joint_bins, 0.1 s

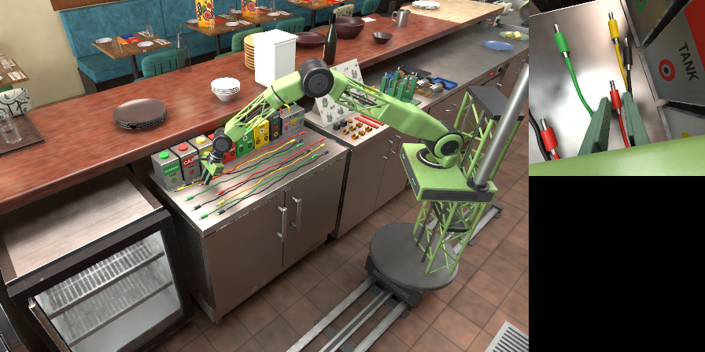R joints -9 58 72 6 24 -37, 1140 189 878, 42 11 -90, 62 -76 19, 21. Torso joints 656. Base. Camera 756 1445 1913, 6 -79 -61, -100 -8 -1

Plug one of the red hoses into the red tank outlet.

128 128 128 127 128 129 1 128 128 128 128
